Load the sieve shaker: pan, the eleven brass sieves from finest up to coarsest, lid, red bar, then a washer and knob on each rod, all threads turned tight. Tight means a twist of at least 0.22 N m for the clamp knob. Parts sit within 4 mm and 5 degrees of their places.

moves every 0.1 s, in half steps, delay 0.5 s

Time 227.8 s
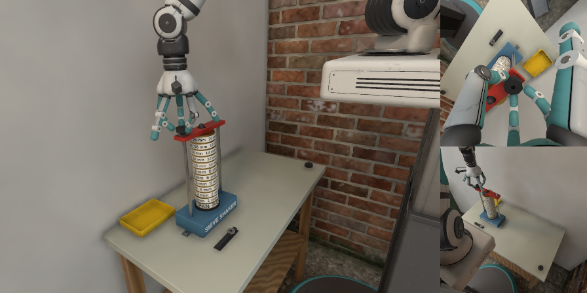C521 R472548413500600500417500556040t500472646i608465634m517523646r483523646l397467637e546414412

R504496501500392500500
R503498500500392500500i504499497
R503498500500392500500l498499498
R503498500500392500500i502499498
R504498501500394500500
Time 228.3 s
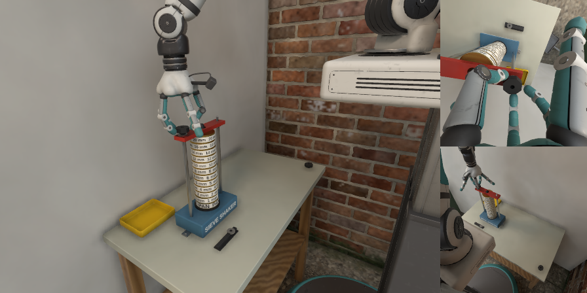C521 R472547413500600500408500460041t500471646i610464632m517523647r483523646l390464632e546414412

R504498501500394500500l496499496
R503498500500392500500
R501498501500392500500
R503498500500392500500
R503498500500392500500t500502500m498498499r501499500l498499498
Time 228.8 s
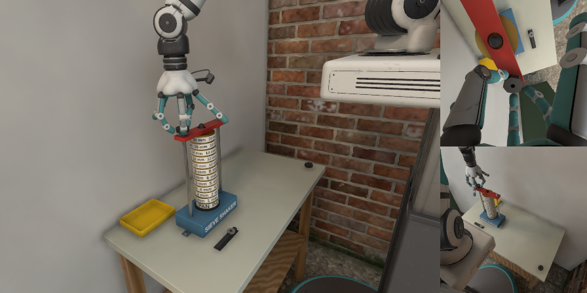C521 R472547413500600500483500401041t500471646i613463629m517523647r483523646l390464632e546414412

R503498500500392500500t500505500m497495499r503496500
R504498501500400500500m497496500
R504496501499438501500t500504500m501500500r503496500
R503496500499476501500t500503498i499501501m498497498r501498498
R503498500t500509495i496502503m495493495r504495496l502500501
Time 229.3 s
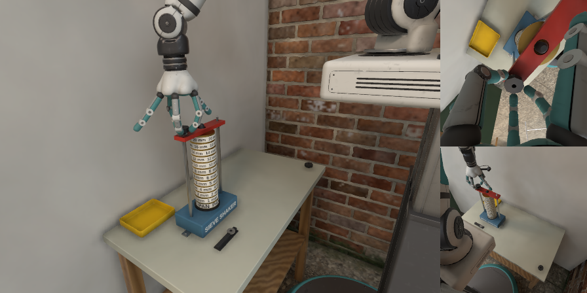C521 R472548413500600500573500432041t500471646i613463629m516523647r483523646l389464631e546415412

Rt500507496i493502506m496494497r503496497l506502505
Rt500508496i494502505m496494497r504495497l507502506
Rt500509496i494502505m495493497r505495497l505502504
R503496500500524500500t500510495i494502505m494492496r505494497l503501502
R503496500500566500500i494502504
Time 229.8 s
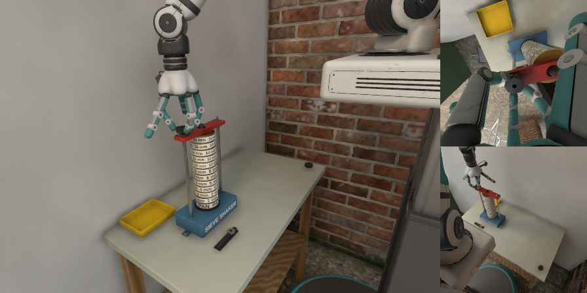C521 R472548413500600500597500474033t500476646i611464631m515520646r486519646l390464632e546414412

R503496500500596500500i494502504l503501502
R504496501500608500500t500512494i494502504m492492495r505492496l504501503
R504496501500608500500t500514493i493502504m491490494r506491495
R504496499500608500500t500515492i493502504m490490494r506490495l502501501
R504496499500608500500r507490495l499500499
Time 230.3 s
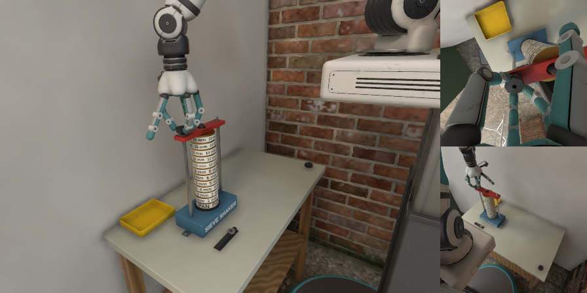C521 R472548413500600500589500454031t500476646i602467638m515519646r487519645l399467639e546414412

R504496499500608500500t500516492i496502502m491490494r507491495
R504496499500608500500i497501501
R504496499500608500500
R504496499500608500500i498501501
R504496499500608500500
